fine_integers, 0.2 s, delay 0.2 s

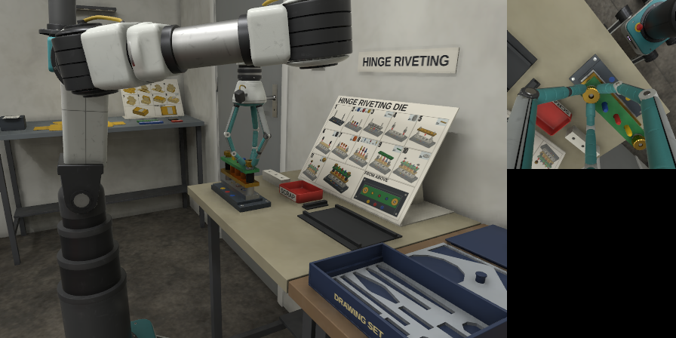R 402 -94 122, 0 0 -100, -34 94 0, 20, tips 0 -15 198, 13 8 199, -17 8 199. Base. Camera 28 -931 356, 40 88 -27, 91 -42 0
40180,-9363,12175,5447,-30891,11,1984,0,-1529,19812,1275,787,19897,-1690,796,19909,0,0,0

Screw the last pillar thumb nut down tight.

40347,-9126,12682,248,-31355,-9,2347,0,-1670,19832,1513,883,19895,-1845,971,19900,4,17,0
